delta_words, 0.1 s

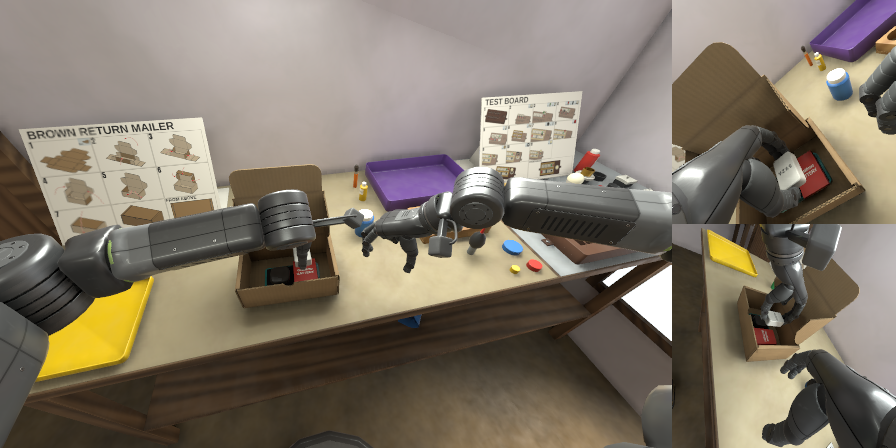R 116 423 343, 0 100 0, -85 0 53, 74, tips 15 2 124, 24 91 126, 6 91 125, -10 40 66, -22 39 59. L -69 435 361, -1 100 -1, 18 -1 -98, 43, tips 15 -18 124, 24 -77 125, 7 -76 125, -10 -42 56, -22 -42 51. Base. Camera 540, 1 69 72, 100 -2 0

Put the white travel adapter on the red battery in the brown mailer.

R right 0 open 1t500500500i500499500m500499500r500500500l500500500 L right 2 down 25 away 14 tipaway 0 close 15t501484497i499506499m500509498r500500500l500500500 B500500500
